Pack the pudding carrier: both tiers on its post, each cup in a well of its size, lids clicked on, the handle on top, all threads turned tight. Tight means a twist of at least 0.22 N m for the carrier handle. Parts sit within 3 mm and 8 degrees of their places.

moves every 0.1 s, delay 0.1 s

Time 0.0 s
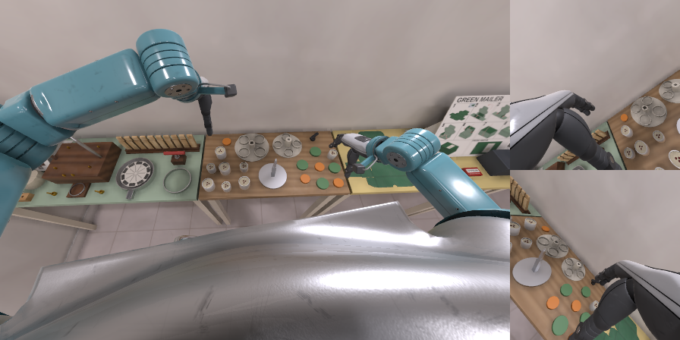C562 R572620325500600500482500598096t515488623i521606624m504606625e617583242 L468586340500600500518500402096t515512623i521394624m504394625e405550289 E490562

hold
B499495496
B497482486
B495467474
B493457466
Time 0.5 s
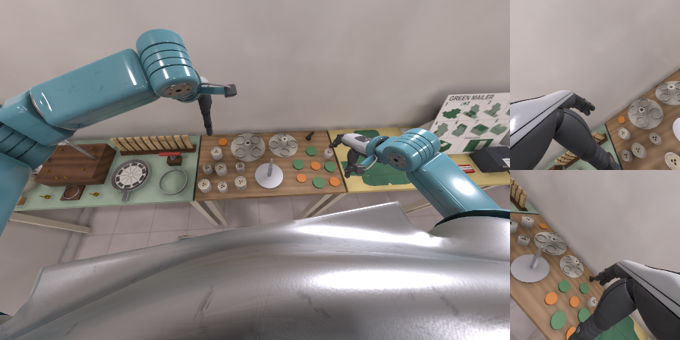C562 R573620325501600500482500598096t515488623i521606624m504606625e617583243 L469586340501600500518500402096t515512623i521394624m504394625e404550288 E490562

B493454464
B494460469
B496474479
B498491492
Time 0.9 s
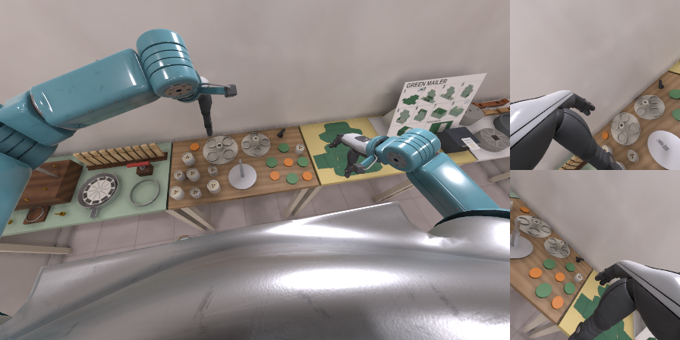C562 R572621325499600500482500598096t515488623i521606624m504606625e614583243 L468586340500600500518500402096t515512623i521394624m504394625e401550289 E490562

hold
hold
hold
hold
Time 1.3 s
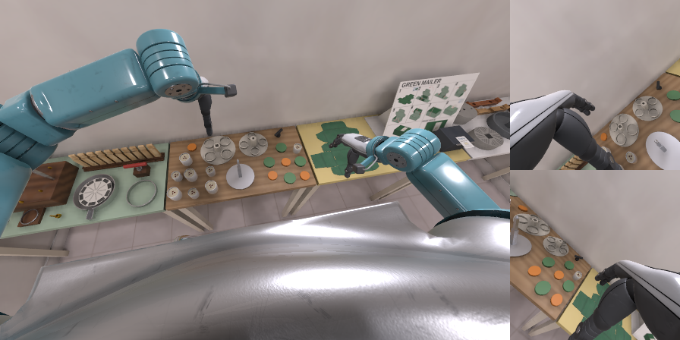C562 R572620325500600500482500598096t515488623i521606624m504606625e618583242 L469586340500600500518500402096t515512623i521394624m504394625e406550290 E490562

hold
hold
hold
L500501500
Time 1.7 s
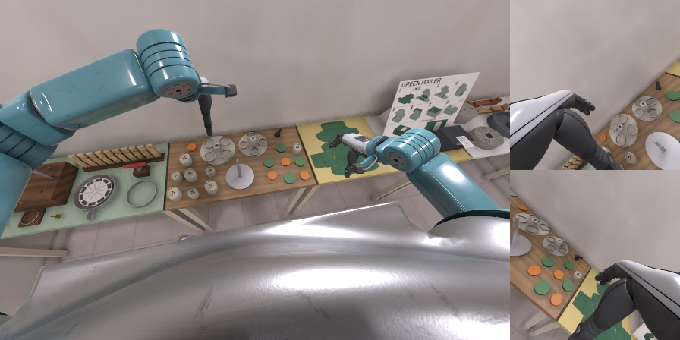C562 R572620325500600500482500598096t515488623i521606624m504606625e618583242 L468586340500600500518500402096t515512623i521394624m504394625e405550290 E490562

R501499500e501503502 L501505500e500505500
Re503506503 L500510500e500510501
Re504509505 L499513500e500514501
Re505511506 L500515501e500516502
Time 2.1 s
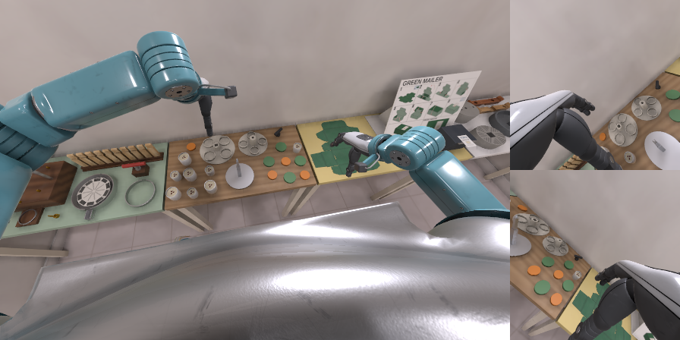C562 R572618325500600500482500598096t515488623i521606624m504606625e618581242 L468586339500600500518500402096t515512623i521394624m504394625e405550289 E490562

Re505513507 L500517500e500518502
Re505513508 L500519500e499519502
Re504512508 L500518500e499519502
Re504511507 L500516500e500518502
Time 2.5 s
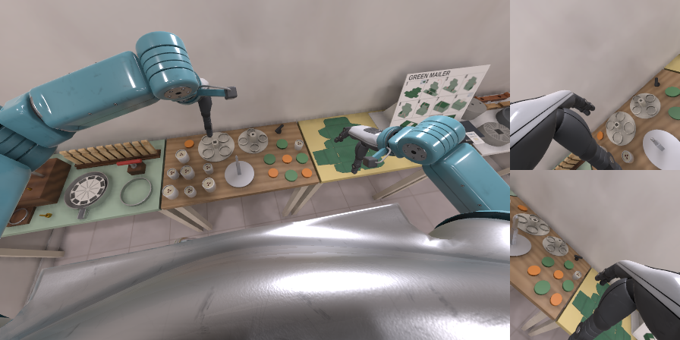C562 R572610324500600500482500598096t515488623i521606624m504606625e620579244 L469586338500600500518500402096t515512623i521394624m504394625e405550289 E490562

R500501500e503509506 L500513500e500515502
Re502507504 L500510500e500510501
L500506500e500505501
L500502499
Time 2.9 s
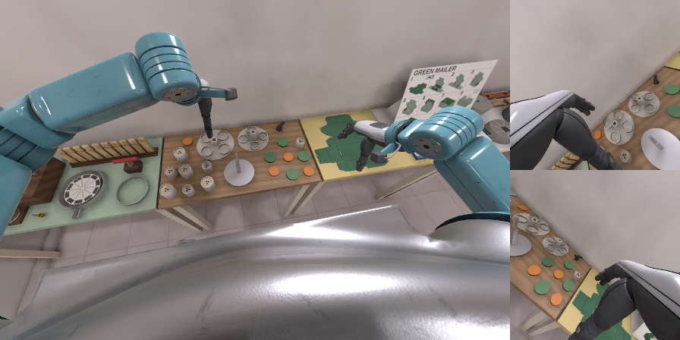C562 R573605323500600500482500598096t515488623i521606624m504606625e622577245 L469586337500600500518500402096t515512623i521394624m504394625e405551289 E490562

hold
L500500500
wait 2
E506496
E524483
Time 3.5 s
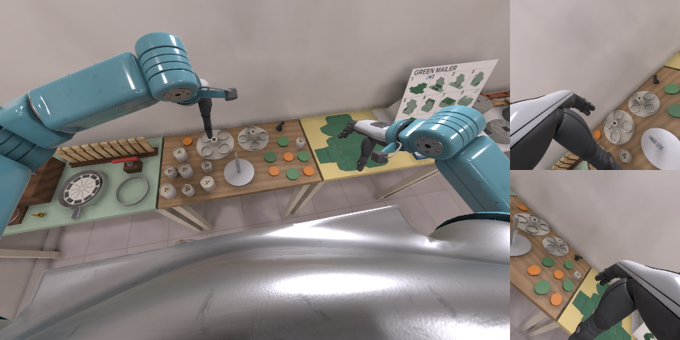C562 R573604323500600500483500598096t515488623i521606624m504606625e622578245 L469585337500600500517500402096t515512623i521394624m504394625e405551289 E490562

E544470
E550465
E537474
hold
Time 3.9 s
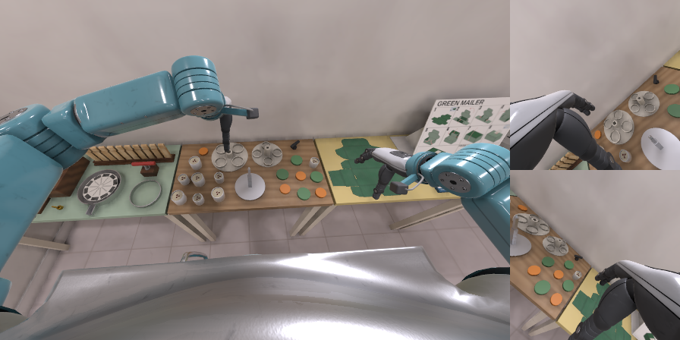C556 R585606310500600500497500600096t515488623i521606624m504606625e622579226 L484587339500600500503500400096t515512623i521394624m504394625e414552300 E498556

hold
hold
hold
hold
hold
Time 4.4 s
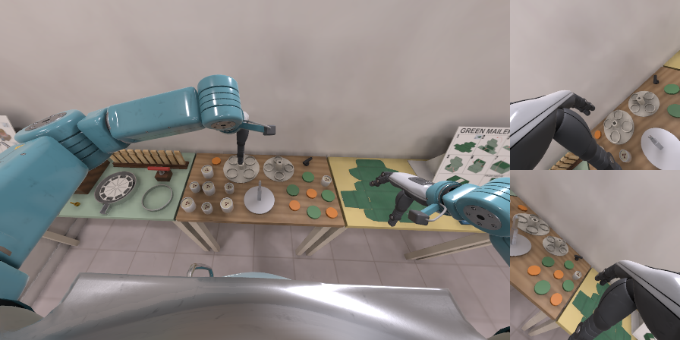C553 R590607303500600500504500600096t515488623i521606624m504606625e621580217 L491588339500600500496500400096t515512623i521394624m504394625e419553305 E502553

L500501500
R500504500e500505500 L500505500e502513499
R500511500e499513500 L500511500e504528498
R500519500e498521500 L500518501e506539498
R500524501e497525500 L500524501e506543498
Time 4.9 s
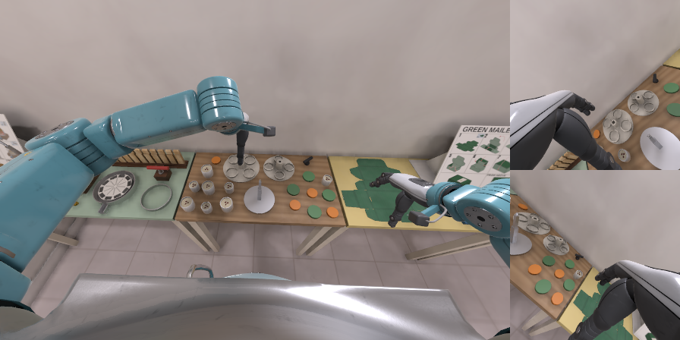C553 R590607303500600500504500600096t515488623i521606624m504606625e621580216 L491588339500600500496500400096t515512623i521394624m504394625e419556304 E502553

R500529501e496527499 L500529500e506545497
R501528501499500500500e495527500 L500527500500500500500e506541498
R501525501e497524501 L501523500e506535500
R500522501499500500500e499521502 L501520500e505531501
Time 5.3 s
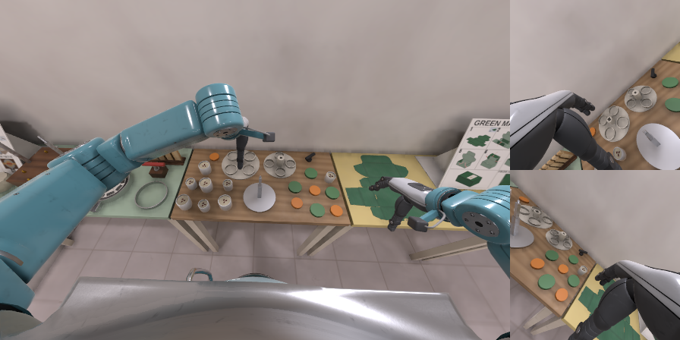C553 R590609301500600499504501600096t515488623i521606624m504606625e619581214 L491590336500600500496500400096t515512623i521394624m504394625e422565301 E502553

R500524501499500500500e500520502 L500521500e505532500
R500524501498500500500e500520503 L500520500e506532500
R500523501e500520503 L500519500e506531501
R500523501499500500500e501520503 L500518500e507533500
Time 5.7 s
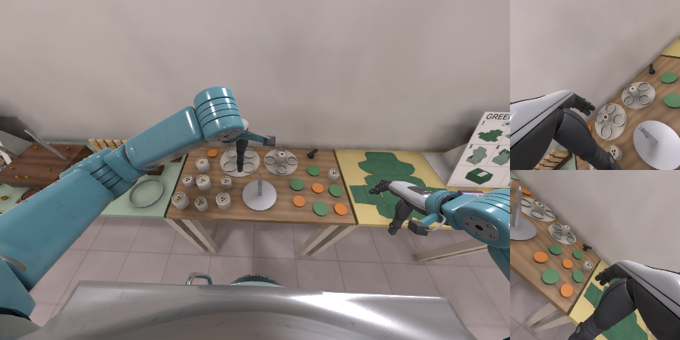C553 R590611299500600497504503600096t515488623i521606624m504606625e619581212 L491590334500600500496500400096t515512623i521394624m504394625e424570299 E502553

R500521501499500500500e502519504 L500516500e509534501
R500513501499500500500e502514504 L500510499e511528500
Le509516498
hold
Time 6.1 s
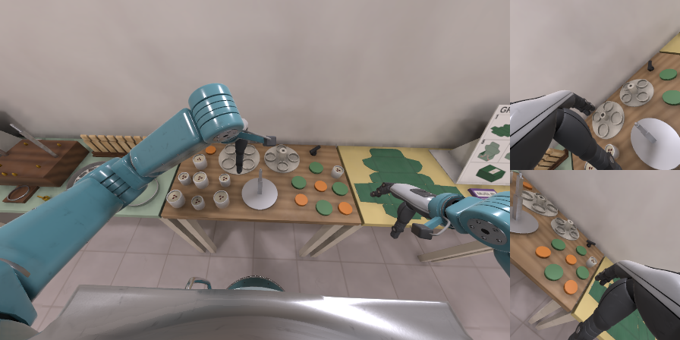C553 R590610296500600496504504600096t515488623i521606624m504606625e619581211 L491588331500600500496500400096t515512623i521394624m504394625e427575296 E502553

hold
R500502500
hold
R497501502500500501500t500504501i500496501m500496500 L497502501t500496501i500504501m500504500
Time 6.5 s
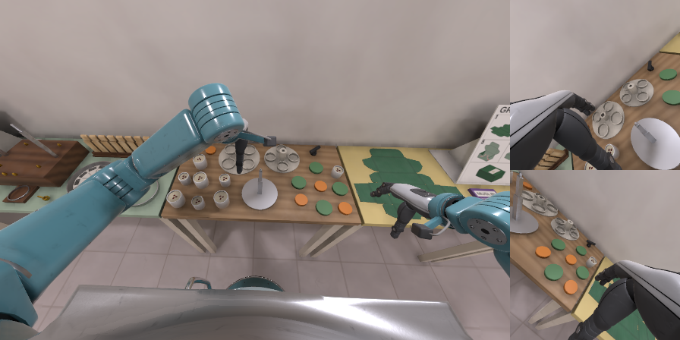C553 R590610296500600496504504600096t515488623i521606624m504606625e619581211 L491588331500600500496500400096t515512623i521394624m504394625e428577296 E502553

R490502507500500502500t500510501i500490501m500490500 L490505503t500490501i500510501m500510500e485496499
R481503515500500503500t500511501i500488501m500488500 L481509506500501500500t500489501i500512501m500512500e472494497
R471505523500500504500t500513500i500488500m500488500 L470514510t500488500i500511500m500512500e464498490
R463506529501500506500t500512500i500489500m500488500 L462518512500502500500t500492501i500504501m500502500
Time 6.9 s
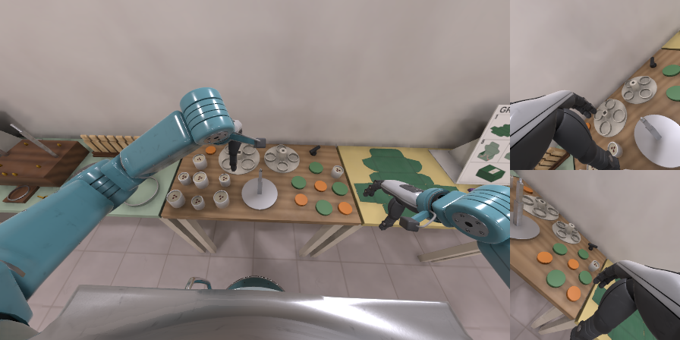C553 R582611302496600496504505600078t515500624i521593626m504594625e619584221 L483591334500600500495500400079t515500624i521407626m504406625e418576294 E502553

R459506531501500507500t500512500i500489500m500488500 L457519513t500499500i500500499m500501500
R457507532501500507500t500506500i500489500m500488500 L456520514500502500500t500497500i500501500m500501500
R457507532501500507500t500505500i500496500m500495500 L456522514t500481499i500512500m500508500
R458507532501500507500t500504500i500496500m500495500 L460525512500502500500t500499500i500502500m500503500
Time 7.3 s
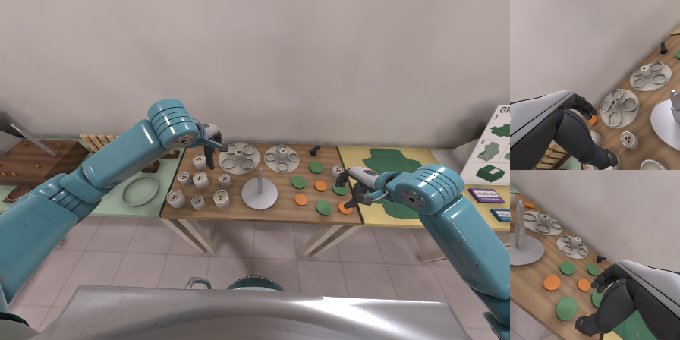C553 R566614314487599496503504600056t515510624i521581626m504581625e612592234 L467599339500600500493500400073t516496625i521409625m504408625e405577287 E502553

R458507532502500507500t500504500m500498500 L469529509m500502500
R458507532502500507500t500499500i500499500m500499500 L480530506501501500500m500499500
R458507532501500508500t500505500i500496500m500498500 L491522503
R458507532501501508500t500501500i500499500m500499500 L497513501
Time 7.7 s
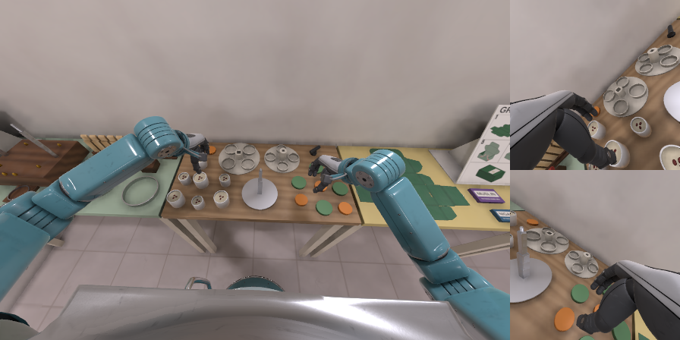C553 R547617328477597498503503600051t515513624i521579626m504579625e598599249 L456611342500600500491500400069t515495625i521411625m504411625e395578277 E502553

R458507532501501507500t500504500i500497500m500498500 L500508500
R459507532502500507500t499500500i500501500m500501500 L500505500
R459508533502500507500t499500500m500501500 L500503500
R458508532501500507500t500499500i500502500m500501500 L501502500
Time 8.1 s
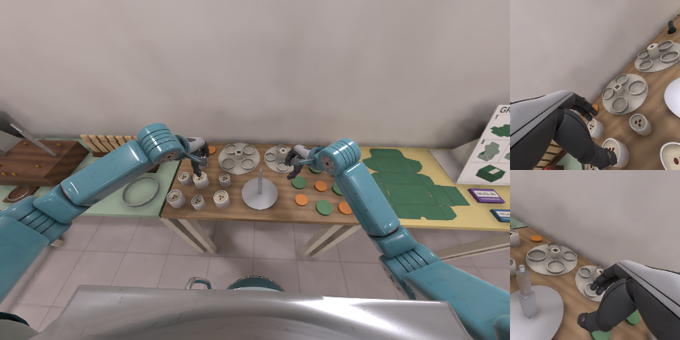C553 R529620342467594499503502600047t515516624i521577626m504578625e583602261 L455614343500600501491501400070t515496625i521411625m504411625e394579276 E502553

R458508532501501507500e479490527
R458508532502501508500e489482531
R460508532502501508500e487480530
R460507532501501508500e474483526 L500500500
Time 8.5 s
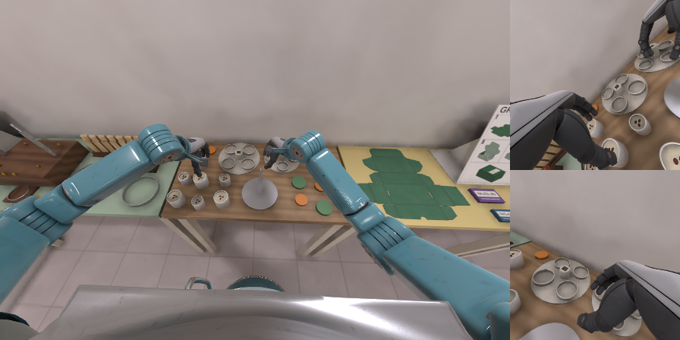C553 R510623356458591500503502600049t515515624i521578626m504579625e573597273 L456614343500600501491501400070t515496625i521411625m504411625e395579276 E502553

R459508533501501507500
R459508532501500507500
R461508529501500507500e465475522
R468507525501501506500e472472521
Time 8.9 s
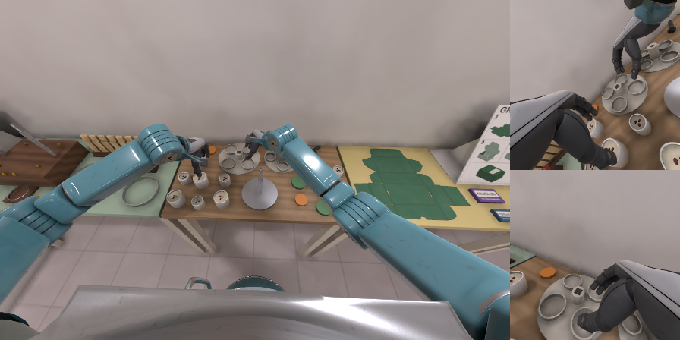C553 R492626370449586500502501600049t515515624i521578626m504579625e559589283 L456614343500600501491500400070t515496625i521411625m504411625e395579276 E502553

R482507516501502504500e483481513
R493507508501501503500e492491505
R497506504e495494503
R497504503e496494502
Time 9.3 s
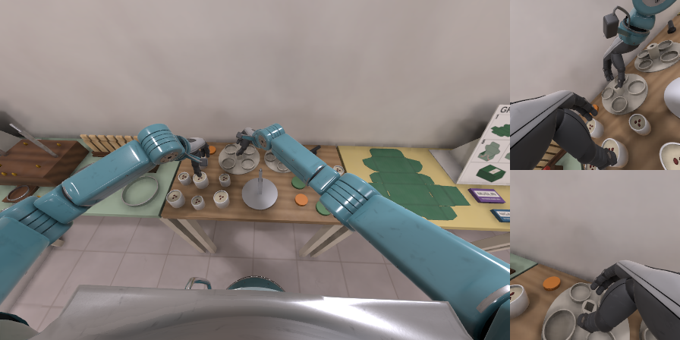C553 R484628376445583501503500600049t515515624i521578626m504579625e550580290 L456614342500600501491500400070t515496625i521411625m504411625e394579276 E502553

R498503501500501501500e499496502
R500502501
hold
hold
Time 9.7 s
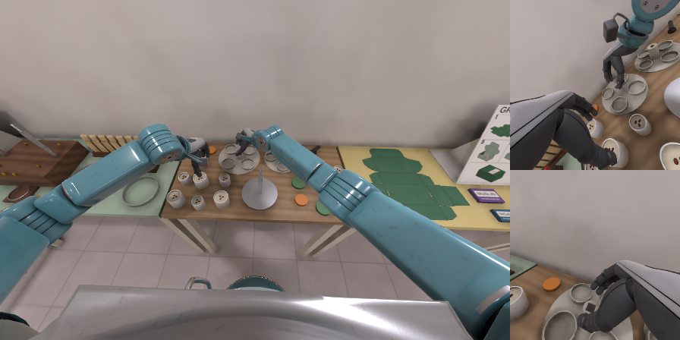C553 R483629376444583502504500600049t515515624i521578626m504579625e549578291 L455614343500600501491501400070t515496625i521411625m504411625e394579276 E502553

R500506500
R501513500e499497502
R501517500e497495503
R502516501e493495502
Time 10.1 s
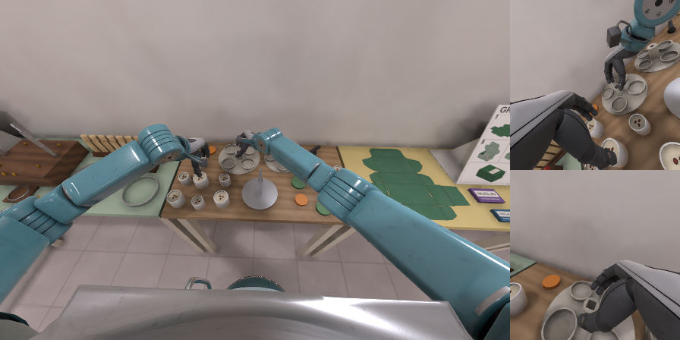C553 R484633376444583502504500600049t515515624i521578626m504579625e548578291 L456614342500600500491500400070t515496625i521411625m504411625e395579276 E502553

R500512500e491495500
R500508499501500500500e494497500
R500505500e497498500
hold
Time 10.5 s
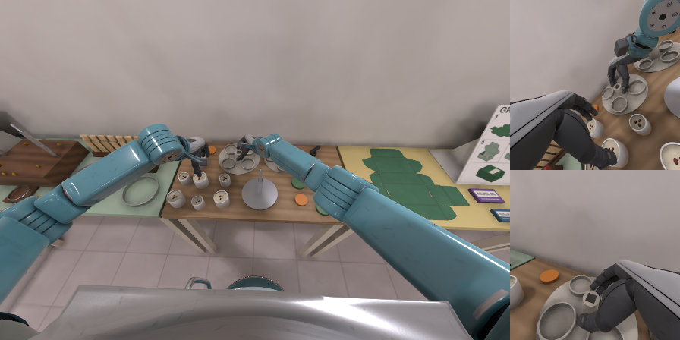C553 R484637376444583503504500600049t515515624i521578626m504579625e546576292 L455614343500600501491501400070t515496625i521411625m504411625e395579276 E502553

hold
R500499500
hold
hold
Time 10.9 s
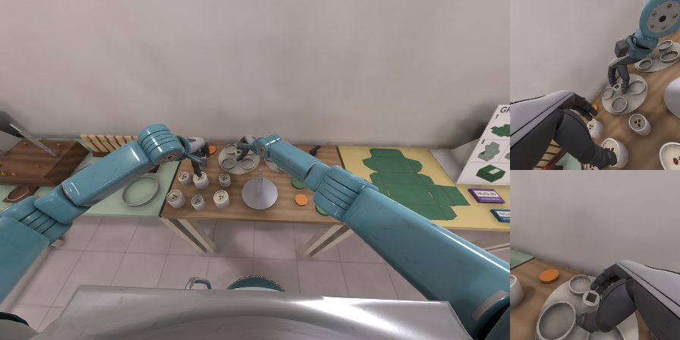C553 R484637376444583503504500600049t515515624i521578626m504579625e545576292 L455614343500600501491501400070t515496625i521411625m504411625e394579276 E502553

Rt500503500i500497500m500497500 Lt500499500i500502500m500501500
Rt500509500i500491500m500491500 Lt500498500i500503500
Rt500512500i500487500m500488500 Lt500490500i500507500m500504500
Rt500512500i500487500m500488500 Lt499500500i500501500m500501500
Rt500509500i500500499m500494500 Lt500501500i500498500
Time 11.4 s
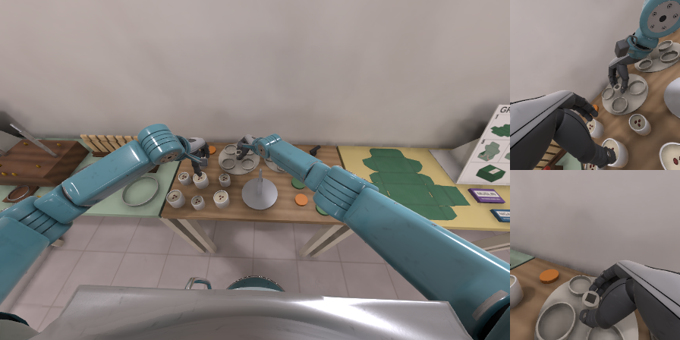C553 R484638376444583503504500600030t515524625i521569626m504569626e545576292 L455614343500600501491500400062t515491625i521415625m504413625e395579276 E502553

Rt500500499i500497499m500499499
Rt501516495i499487496m500495497
Rt503530488i499476492m500489495
R500498500t505541481i499471488m500486494 L499501500500501500500
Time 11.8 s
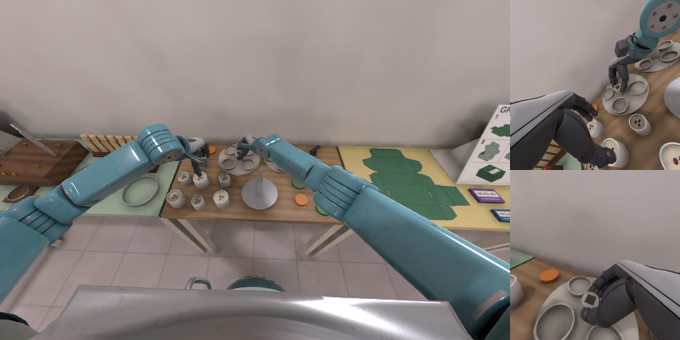C553 R484638376444583503504500600025t515526624i521566625m504566625e545576292 L455614343500600501491500400066t515494625i521412625m504413625e395579276 E502553

R500490500 L492505500500502500500
R500479501t506540481i500471488m501487495e519496506 L484512499500502500500
R500465501e527489511 L480523499500503500500
R500454499t504538482e528485512 L481530499500504500500
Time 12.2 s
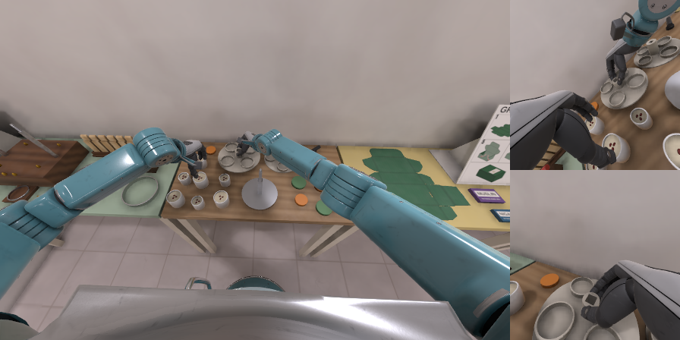C553 R484632377444583503504499600024t516527624i516567625m503565624e549575293 L451618342500600500488500401067t515494625i521412625m504412625e392579273 E502553

R501448498t502536484i504472489m502489496e526484510 L488525499500503500500
R502446495t500534485i504473490m502490496e524484509 L495516500500502500500
R506449487t500533487i505474491m501491497 L499510500
R511453478t499532487i505475491 L500507500
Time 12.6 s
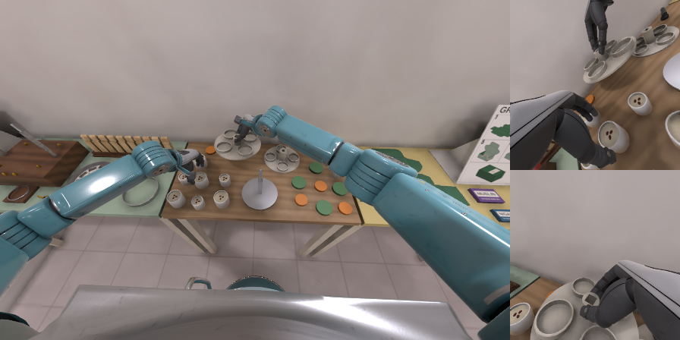C553 R485608374444583503504499600024t517527624i517566625m504565624e564568297 L447628342500600500484500401067t515494625i521412625m504412625e389579268 E502553

R516463467t499531488i503476491m501491497 L501504500
R520474459t501529489i497479492 L501502500
R523483454t505526491i496481493m501490496
R523486452t506525492i497482494
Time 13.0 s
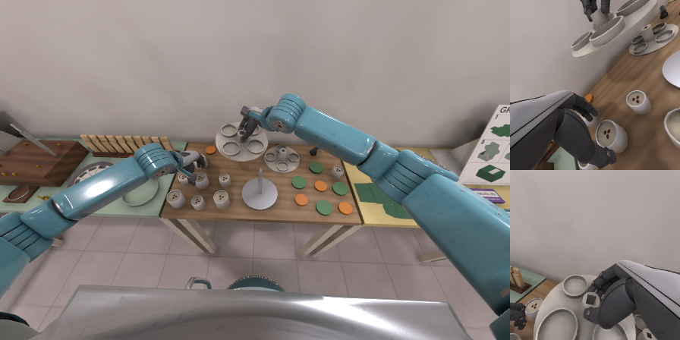C553 R493595358444583503504499600024t511527624i522565625m504566625e581569294 L447629342500600500484500401067t515494625i521412625m504412625e389580268 E502553

R523488452t507525492i498482494m500491497
R523489453 L500500499500501500500
R522492454
R519495459 L500500500500500500500
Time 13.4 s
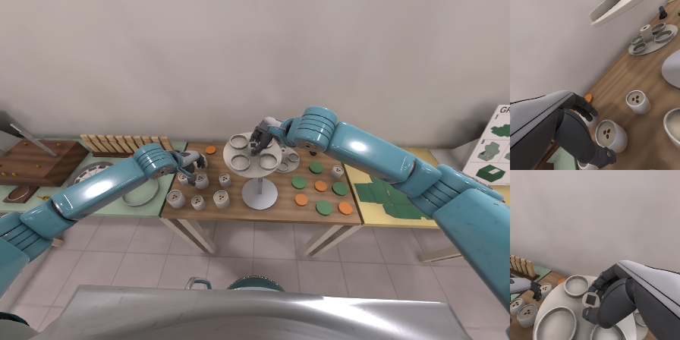C553 R501591340444583503504499600024t512527624i522566626m503566625e592571288 L447629342500600500483500401067t515494625i521412625m504412625e389580268 E502553

R512501474
R505507489t506527491i499481493
R502509497
R501506499500499500500
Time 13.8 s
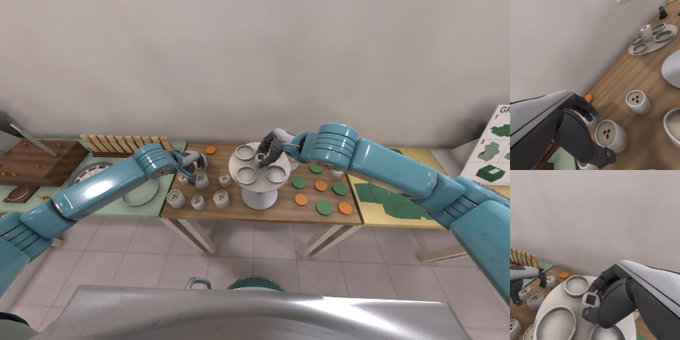C553 R506592330444583503504499600024t513527624i522566626m503565625e599573283 L447629342500600500484500401067t515494625i521412625m504412625e389580268 E502553

R501503499
R500502499
hold
hold
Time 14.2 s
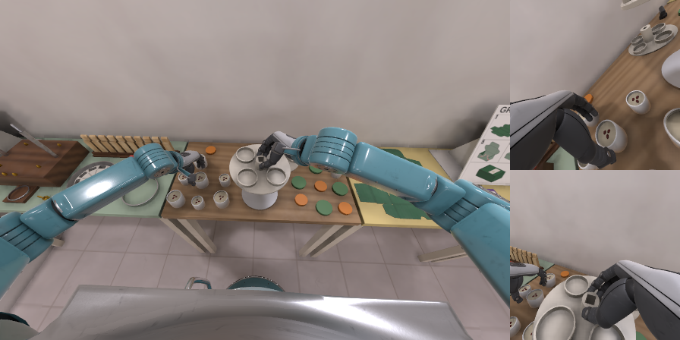C553 R506594330444583503503499600024t514527624i523566626m503565625e600574282 L447629342500600500484500401067t515494625i521412625m504412625e389580268 E502553

hold
R500499500499502499500 L500506499
R500500501499504498500 L499512499
R500500501499506497500t506527490i497480493m501492497 L499516500
R500500501498508496500 L500516500
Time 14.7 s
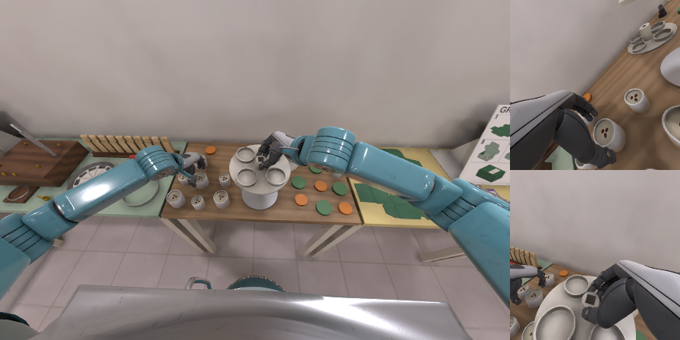C553 R506594330445583503506500600024t514527624i523566626m503565625e599574283 L447631342500600500483500401067t515494625i521412625m504412625e389581267 E502553

R500500501498507496500 L500512500
R500500501499505497500t506528490i499479492 L500508500
R500501501t505529490 L500504500
R500504500t504529490
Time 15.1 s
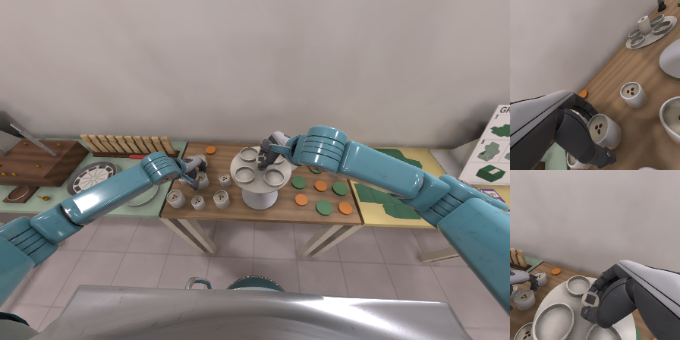C553 R506594331450586506516502599024t516527624i520566626m504565625e595574285 L447637342500600500484500401067t515494625i521412625m504412625e391583267 E502553

R500510500i499478492e503502498
R501516500t503528490e503504496
R501521500e503508493
R500524499e502510491
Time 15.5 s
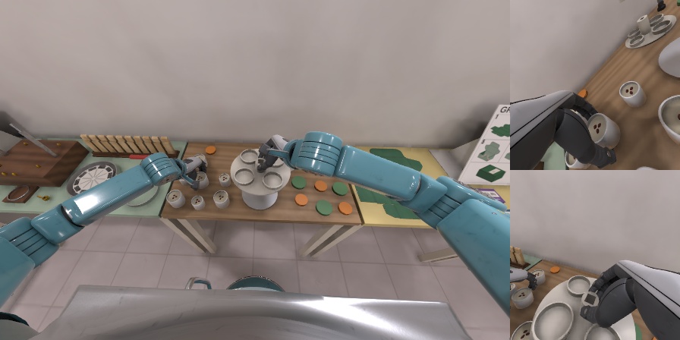C553 R506600331450586507516502599024t517527624i520566626m504564625e595576283 L447637342500600500484500401067t515494625i521412625m504412625e391583266 E502553

R500523500e501510492
R500521500e501508493
R500517500t502528490i500479492
R500513500
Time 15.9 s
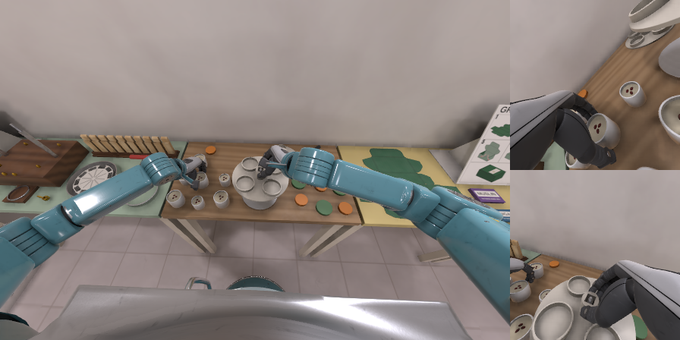C553 R506609331450586506516502599024t517527624i520566626m504564625e595580280 L447637342500600500484500401067t515494625i521412625m504412625e391583266 E502553

R500509500
R500508499
R500512499
R500519500
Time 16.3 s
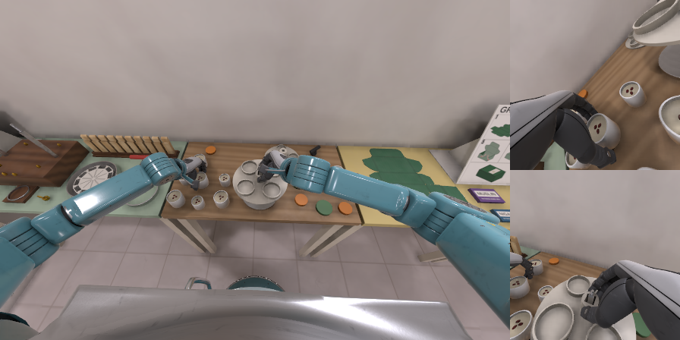C553 R506613331450586507516501599024t516526624i522566626m504565625e595581279 L447637342500600500484500401067t515494625i521412625m504412625e391583267 E502553

R501527500t501530489i498478492
R502535499t501533487i498478492m501491497
R502538499t500536485i499477491
R502544497t500537484i499476490m500491497e497511492
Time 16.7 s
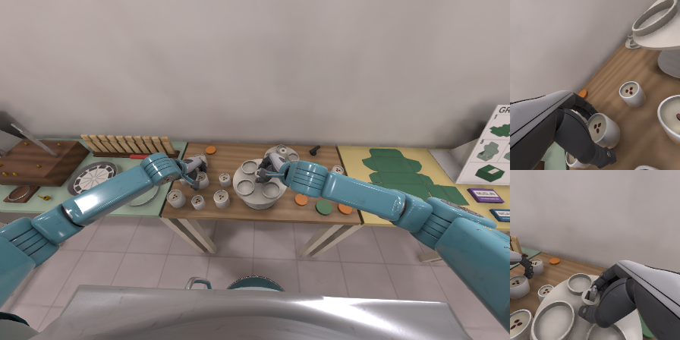C553 R506616332448585509516499599023t520525624i521564625m504563623e595584278 L447637343500600500484500401067t515494625i521412625m504412625e391583267 E502553

R502547496t498540482i499474489m499490497
R500500503499500500500m499490499
Rm499493502
Rm500492500
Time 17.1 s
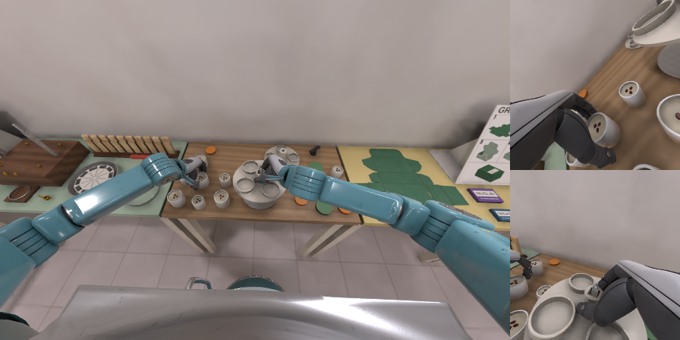C553 R506618333448585511515496599019t525527624i515562624m504561620e596584277 L447637342500600500484500401067t515494625i521412625m504412625e391583267 E502553

R502501500
hold
R502501501499500500500t497535485i504480492m501494499 L500501501
R501500501500498499500t497533487i504482493
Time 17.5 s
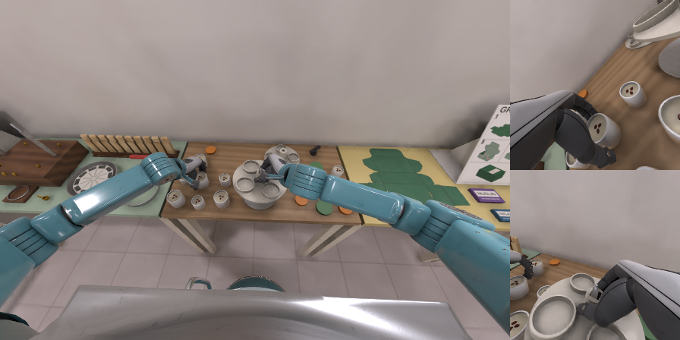C553 R505617332448585511515497599019t524527624i516561624m503561621e595584277 L447637342500600500484500401067t515494625i521412625m504412625e391583267 E502553

R501499501502496499500t497531488i504483493m501495500
R501498501503494498500t496530489i502483494
R500498500504492498500t496528490i501484494
R500498500505491498500t497527490i500485494
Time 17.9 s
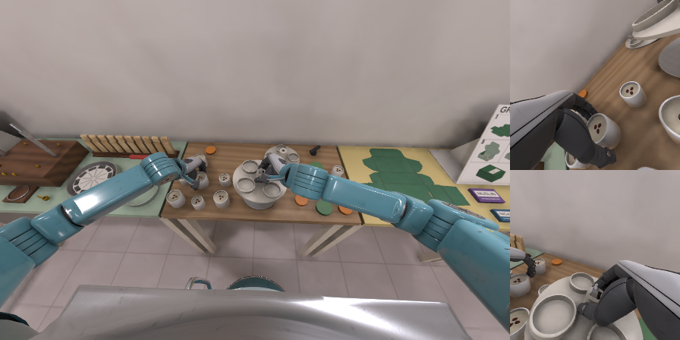C553 R505617332449586510508493599019t523528624i520561625m504562623e597583277 L447637342500600500484500401067t515494625i521412625m504412625e391583266 E502553

R500499500505492498500t497524491i500485494
R500499500503494498500t498523492i500486494
R500499500502497499500t498522493i500486495
Rt498521493i500487495
